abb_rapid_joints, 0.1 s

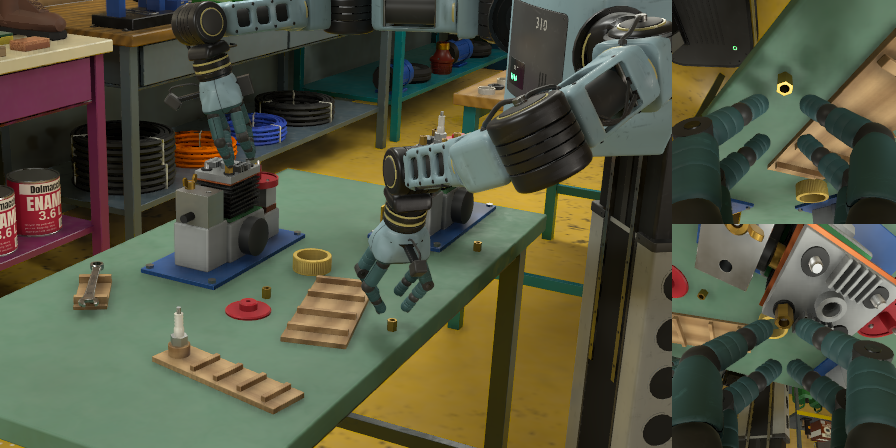R joints 87 36 -89 67 100 -101 134, 522 -229 191, -29 6 -96, -21 -98 0, 16, tips 18 -16 131, 19 16 130, -19 10 129, -19 -10 129. L joints 78 44 -111 122 -113 54 86, 338 63 47, 1 -29 -96, 100 3 0, 23, tips 19 19 131, 19 -19 131, -19 -19 131, -19 19 131. Torso joints 716. Base. Camera 764 1458 648, -22 -92 -32, -97 22 3
T_ROB_R: MoveAbsJ [87.3,36.2,-89.3,67.2,99.9,-100.6,133.9], vmax, fine, tool0;
T_ROB_R: g_MoveTo 16.1;
T_ROB_R: Set_thumb [17.9,-15.8,131.0];
T_ROB_R: Set_index [18.6,16.4,130.5];
T_ROB_R: Set_middle [-18.6,10.0,128.9];
T_ROB_R: Set_ring [-18.6,-9.6,129.0];
T_ROB_L: MoveAbsJ [77.8,43.6,-110.6,122.4,-113.2,54.4,85.8], vmax, fine, tool0;
T_ROB_L: g_MoveTo 22.7;
T_ROB_L: Set_thumb [18.6,19.4,130.8];
T_ROB_L: Set_index [18.6,-19.4,131.2];
T_ROB_L: Set_middle [-18.6,-19.4,131.0];
T_ROB_L: Set_ring [-18.6,19.4,130.9];
Set_torso [716.0];
Set_base [0.0,0.0,0.0];

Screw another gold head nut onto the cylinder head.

T_ROB_R: MoveAbsJ [90.8,33.5,-94.4,68.5,95.1,-103.2,100.6], vmax, fine, tool0;
T_ROB_R: g_MoveTo 17.1;
T_ROB_R: Set_thumb [17.8,-16.4,131.1];
T_ROB_R: Set_index [18.6,16.4,130.4];
T_ROB_R: Set_middle [-18.6,16.0,130.4];
T_ROB_R: Set_ring [-18.6,-15.7,130.6];
T_ROB_L: MoveAbsJ [78.3,43.9,-110.4,123.0,-112.8,54.9,85.9], vmax, fine, tool0;
T_ROB_L: g_MoveTo 22.6;
T_ROB_L: Set_thumb [18.6,18.9,131.4];
T_ROB_L: Set_index [18.6,-19.8,131.3];
T_ROB_L: Set_middle [-18.6,-19.5,131.5];
T_ROB_L: Set_ring [-18.6,19.9,131.5];
Set_torso [711.8];
Set_base [0.0,0.1,0.0];
